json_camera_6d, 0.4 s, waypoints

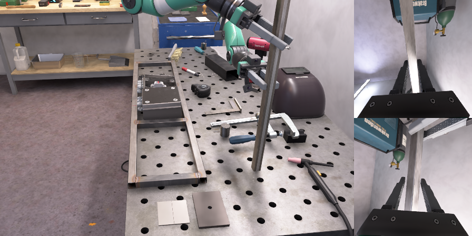R 262 -185 745, 76 62 -21, 55 -43 72, 43. L 246 -89 818, 17 49 -85, 99 -9 14, 23. Base. Camera 1483, 0 -86 -51
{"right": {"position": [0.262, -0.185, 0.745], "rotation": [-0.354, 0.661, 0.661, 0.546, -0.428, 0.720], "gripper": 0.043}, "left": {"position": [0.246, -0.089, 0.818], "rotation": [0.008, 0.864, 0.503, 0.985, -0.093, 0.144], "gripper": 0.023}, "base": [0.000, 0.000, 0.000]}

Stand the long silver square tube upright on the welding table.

{"right": {"position": [0.262, -0.185, 0.745], "rotation": [-0.354, 0.661, 0.661, 0.546, -0.428, 0.720], "gripper": 0.043}, "left": {"position": [0.247, -0.084, 0.820], "rotation": [-0.001, 0.864, 0.503, 0.985, -0.085, 0.148], "gripper": 0.000}, "base": [0.000, 0.000, 0.000]}
